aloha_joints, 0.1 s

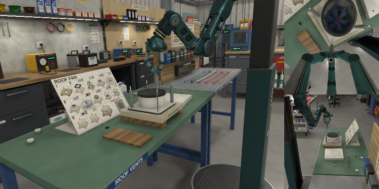R joints -72 28 102 -26 -95 -152, 276 434 1080, 4 1 -100, -84 -54 -4, 11, tips 0 -15 152, 12 7 151, -11 6 151. Torso joints 813. Base. Camera -268 1293 1233, 58 -77 -26, -81 -58 -6
[-1.255, 0.494, 1.789, -0.446, -1.666, -2.646, 0.07, 0.000, -0.015, 0.152, 0.012, 0.007, 0.151, -0.011, 0.006, 0.151, 0.813, 0.000, 0.000, 0.000]

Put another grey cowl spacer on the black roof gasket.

[-1.254, 0.485, 1.781, -0.446, -1.650, -2.639, 0.00, 0.000, 0.001, 0.143, -0.005, -0.005, 0.140, 0.006, -0.006, 0.139, 0.813, 0.000, 0.000, 0.000]
